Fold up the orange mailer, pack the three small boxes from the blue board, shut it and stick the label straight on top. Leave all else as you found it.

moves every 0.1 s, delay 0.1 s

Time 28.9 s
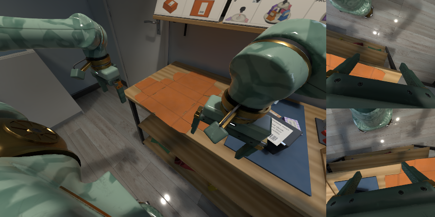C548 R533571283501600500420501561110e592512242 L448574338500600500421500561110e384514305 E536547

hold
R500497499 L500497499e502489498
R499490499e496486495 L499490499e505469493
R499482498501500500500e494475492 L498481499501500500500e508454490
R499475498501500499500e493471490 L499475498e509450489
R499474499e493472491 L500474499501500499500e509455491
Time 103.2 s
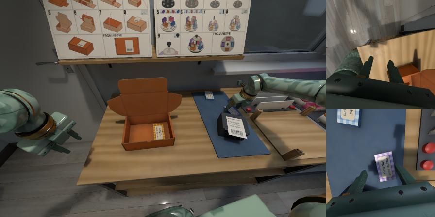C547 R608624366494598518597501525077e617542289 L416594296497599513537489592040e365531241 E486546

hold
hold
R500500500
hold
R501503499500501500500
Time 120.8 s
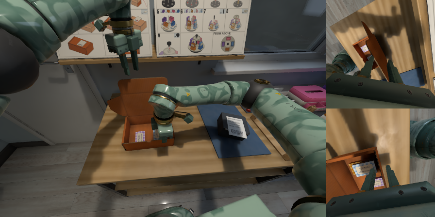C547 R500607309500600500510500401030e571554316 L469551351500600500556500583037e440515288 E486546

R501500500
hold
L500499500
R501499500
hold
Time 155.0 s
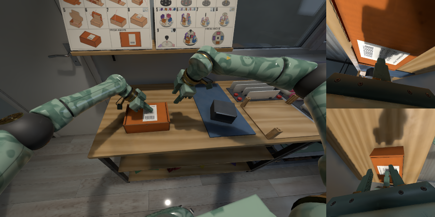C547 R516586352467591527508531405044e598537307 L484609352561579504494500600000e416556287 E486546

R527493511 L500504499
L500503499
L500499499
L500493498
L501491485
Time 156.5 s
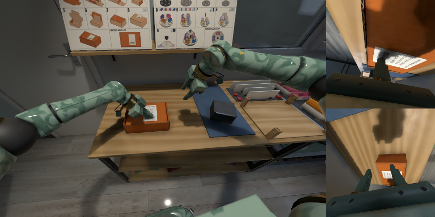C547 R525584356468591527508531405050e604537303 L484610343562579504494500600000e408557284 E486546

L472468499500500500507
L461478498500500500512
L456484498
L455486498500500500512e477490486
L455486498e479489487
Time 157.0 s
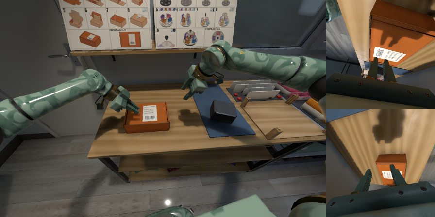C547 R525584356468591527508531405050e604537303 L466597342562579504493500600027e397551279 E486546

L454486498499500500523
L454487499
L457487499
L474492498
L491497499
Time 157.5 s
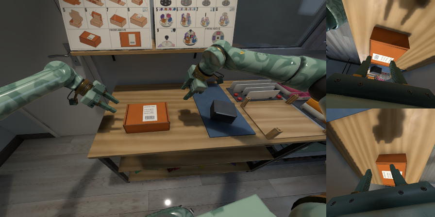C547 R525584356468591527508531405050e604537303 L442590342562579504493500600050e387547272 E486546

hold
hold
L501500499
hold
hold
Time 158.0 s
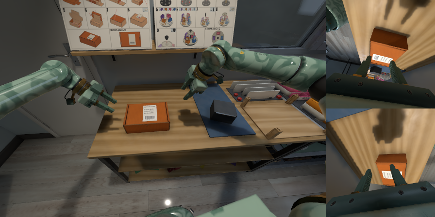C547 R525584356468591527508531405050e604537303 L442590342562579504493500600050e386546272 E486546

hold
hold
hold
hold
hold
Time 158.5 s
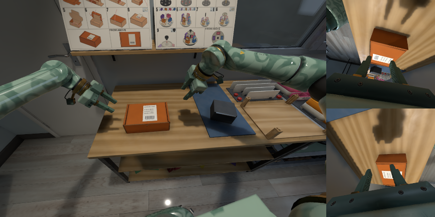C547 R525584356468591527508531405050e604537303 L442590342562579504493500600050e386546271 E486546

done
